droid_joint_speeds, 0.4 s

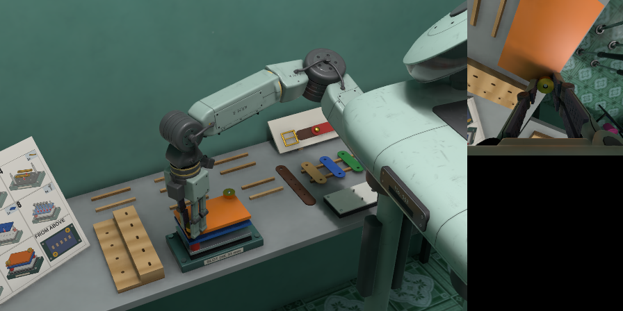R joints -5 114 -87 107 -66 86 164, 448 412 902, 0 1 -100, -80 -60 0, 27. Torso joints 593. Base. Camera -557 571 1774, 80 -21 -57, -29 -96 -5

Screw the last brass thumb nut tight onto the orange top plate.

[0.00, -0.07, 0.05, 0.00, -0.05, 0.06, -0.56, 0.69, 0.000, 0.000, 0.000, 0.000]
